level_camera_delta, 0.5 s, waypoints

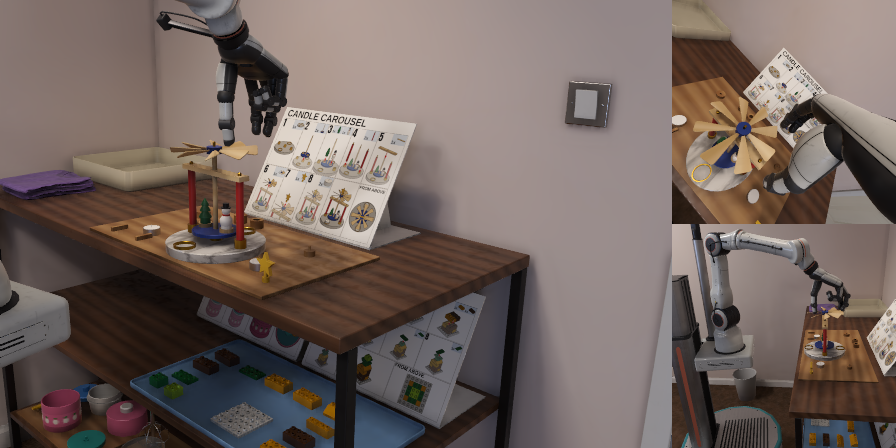R -173 189 1357, 0 100 3, 40 -3 91, 102, tips 21 7 177, 33 130 178, 9 132 178, -14 58 93, -31 55 85. Base. Camera 456, 1 27 96, 100 -3 0

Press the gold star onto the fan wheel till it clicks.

R541564429500525500462t500518500i500478500m500477500l501501500 B500500500
